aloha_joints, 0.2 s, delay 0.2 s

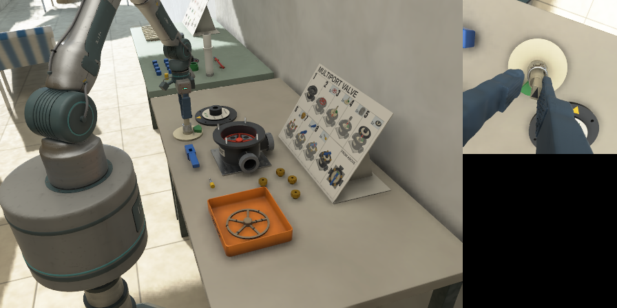R joints -55 40 105 -1 35 49, 340 446 87, 0 0 -100, -11 99 0, 23. Torso joints 259. Base. Camera 311 -936 749, 12 84 -53, 98 -17 -5
[-0.966, 0.699, 1.828, -0.010, 0.611, 0.860, 0.25, 0.259, 0.000, 0.000, 0.000]

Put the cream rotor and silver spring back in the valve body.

[-0.966, 0.700, 1.827, -0.009, 0.612, 0.859, 0.00, 0.259, 0.000, 0.000, 0.000]
